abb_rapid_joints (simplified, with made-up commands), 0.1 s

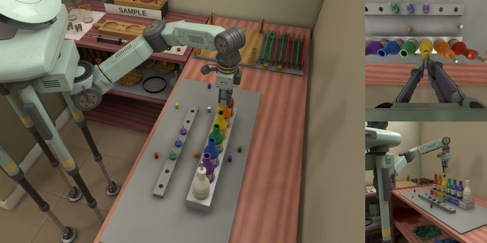R joints -25 114 76 76 70 109 147, 746 -159 260, 0 0 -100, 40 91 0, 7. Torso joints 609. Base. Camera 554 -883 981, 4 67 -74, 99 -10 -4
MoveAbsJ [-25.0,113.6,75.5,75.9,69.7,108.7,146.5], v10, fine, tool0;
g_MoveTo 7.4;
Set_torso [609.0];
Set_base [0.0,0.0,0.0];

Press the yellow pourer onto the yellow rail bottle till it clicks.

MoveAbsJ [-25.9,112.9,76.9,78.1,69.5,106.6,146.0], v100, fine, tool0;
g_MoveTo 0.0;
Set_base [-0.1,0.1,0.0];
